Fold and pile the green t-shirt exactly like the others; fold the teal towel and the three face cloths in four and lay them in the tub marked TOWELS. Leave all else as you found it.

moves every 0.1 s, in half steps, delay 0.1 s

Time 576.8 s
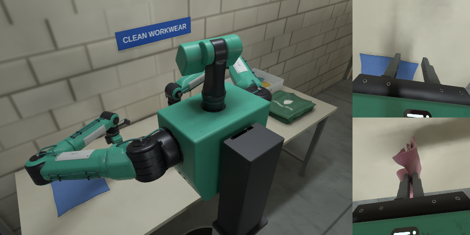C535 R484691499501600500582499557007e564615547 L404712477500600500557500418046e371648393

B492565500
B493563499
B493560499
B493558500
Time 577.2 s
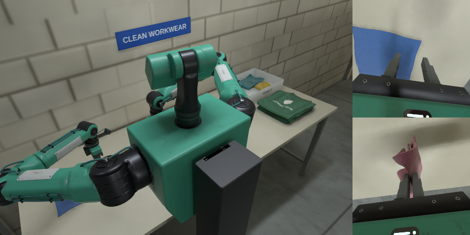C535 R464691480501600500582499557007e543615528 L383712458500600500557500418046e349648374

B493556500
B494552499
B494550499
B495547500
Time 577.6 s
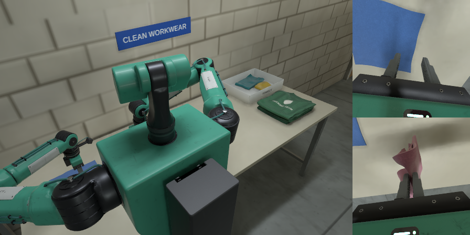C535 R446691464501600500583499556007e525615512 L366712442501600500557500418046e331648359

B495543500
B495539500
B495536500
B496533500
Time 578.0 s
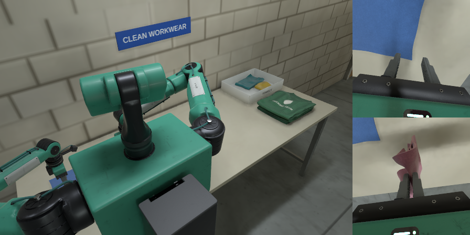C535 R431691451501600500583499556007e508615497 L350712429501600500557500418046e314648344

B497529500
B497525500
B498521500
B498518499
